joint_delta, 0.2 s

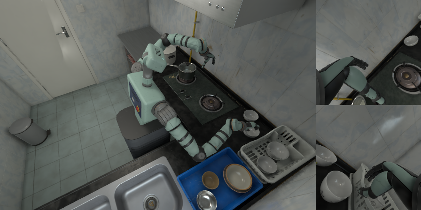R joints 21 56 0 99 29 -61 62, 593 -500 142, 47 -21 -85, 79 -33 52, 28, tips 13 19 104, 18 60 105, 4 59 105. L joints 128 38 -79 83 119 -104 106, 530 -25 403, 0 0 -100, -100 0 0, 81, tips 13 10 103, 18 -89 104, 3 -90 105. Torso joints 224. Base. Camera -180 -696 1061, 25 59 -77, 89 -44 -5

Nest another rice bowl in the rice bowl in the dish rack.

R486527463479554605422501t500500500m500500500 L500499500499499500499500 B500500500
